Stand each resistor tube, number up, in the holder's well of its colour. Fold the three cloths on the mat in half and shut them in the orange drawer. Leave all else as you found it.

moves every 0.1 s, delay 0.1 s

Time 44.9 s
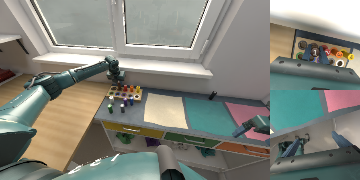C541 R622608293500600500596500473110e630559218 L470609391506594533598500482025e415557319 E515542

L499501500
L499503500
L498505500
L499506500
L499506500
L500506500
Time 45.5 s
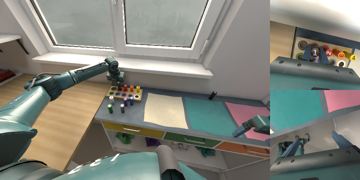C541 R622608293500600500596500473110e630559218 L469611391506594533598500482025e415558318 E515542

L500506500e500500500
L500507499e501499501
L500505500
L500505500
L500504499
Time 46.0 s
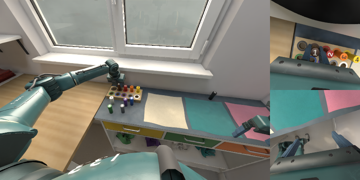C541 R622608293500600500596500473110e630559218 L469615392506594533598500482025e415559318 E515542

L500504499
L500504499
L500505499
L500505499
L500505499
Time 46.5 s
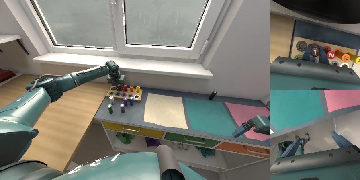C541 R622608293500600500596500473110e630559218 L469617391506594534598500482025e415560318 E515542

L500504499
L500500500500500500500
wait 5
L500500499500500500510
hold
hold
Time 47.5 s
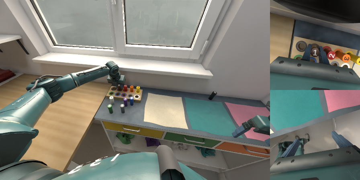C541 R622608293500600500596500473110e630559218 L469617391506594534598500482025e415560318 E515542

hold
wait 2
L500495500
L500488500
L500477501
L500469500
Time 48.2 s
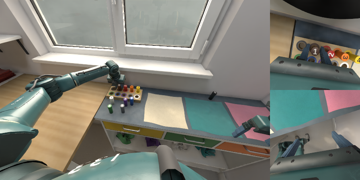C541 R622608293500600500596500473110e630559218 L469615391506594534598500482035e415559318 E515542

L498465494
L496469486499500500503
L492481476
L490493467
L488500463
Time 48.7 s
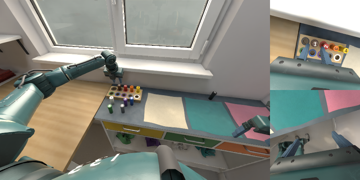C541 R622608293500600500596500473110e630559218 L468600386507594534598500482038e409554317 E515542

L488502462e473496483
L488504463
L489508464500500500503
L492519473
L495529483
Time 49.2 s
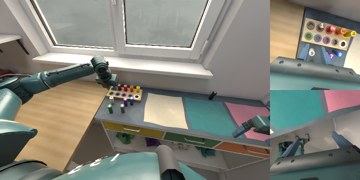C541 R622608293500600500596500473110e630559218 L462601367506594534598500482039e395553308 E515542

L498536492
L500535497499500500500
L500527500
L500517500
L500508500
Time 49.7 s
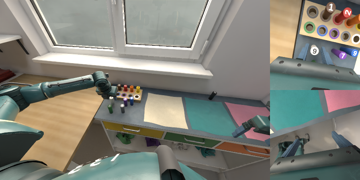C541 R622608293500600500596500473110e630559218 L460617362506594533598500482041e394558305 E515542

hold
hold
L500500500500500500495
hold
L500500500500500500495
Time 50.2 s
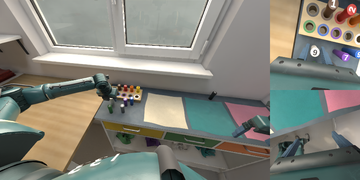C541 R622608293500600500596500473110e630559218 L460619362506594533598500482036e394559304 E515542

hold
L500499500500500500495
hold
L500500500500500500495
hold
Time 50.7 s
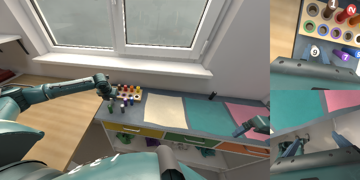C541 R622608293500600500596500473110e630559218 L460619362506594533598500482025e394559304 E515542

L500500500500500500495
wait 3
L500495500
L500487500
L500474501
L500464501
L500457501e499483504
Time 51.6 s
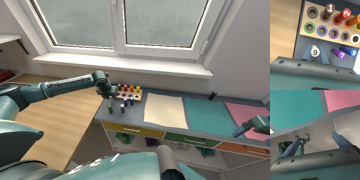C541 R622608293500600500596500473110e630559218 L461614362506594533598500482025e393557305 E515542

L502457501e502484506
L513464503e510488512
L526475506
L537486509
L542495511
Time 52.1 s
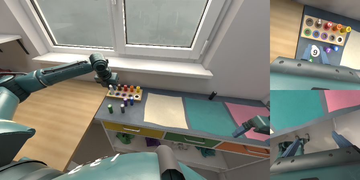C541 R622608293500600500596500473110e630559218 L466594363506594533598500482025e397551310 E515542

L544500511
L543501511501500500500
L543500510
L543501510
L540508509
